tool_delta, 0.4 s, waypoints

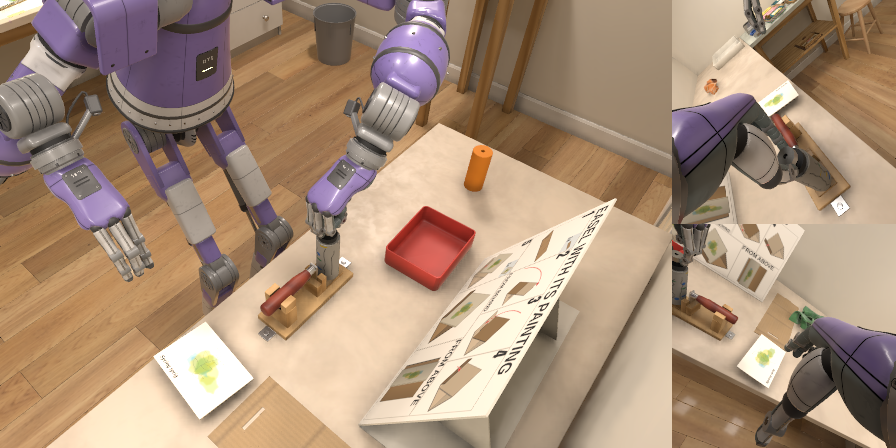R -305 594 505, 0 100 0, 72 0 -69, 96, tips 15 -12 123, 21 106 124, 4 106 125, -13 107 122. L 1 656 598, 0 100 0, 76 0 65, 9, tips 15 -29 124, 15 -64 125, 7 -43 72, -10 -40 63. Base. Camera 803, 1 74 68, 100 -2 0

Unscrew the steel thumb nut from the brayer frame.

R500500500 L500501500499500451491t501487497i502511496m500500495r500500495 B500500500
